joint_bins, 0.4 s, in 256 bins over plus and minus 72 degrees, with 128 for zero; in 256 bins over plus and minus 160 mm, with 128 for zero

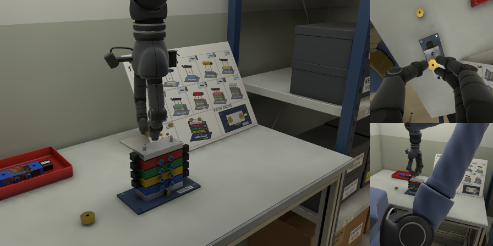R joints 154 25 -132 116 -58 46 -154, 630 -122 167, 1 0 -100, 84 -55 0, 14, tips 0 -18 176, 15 19 178, -15 18 178. Torso joints 412. Base. Camera 152 331 427, 61 -71 -36, -76 -65 0

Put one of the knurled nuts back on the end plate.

126 127 129 127 127 127 128 0 128 128 128 128 128 128 128 128 128 128 128 128 128
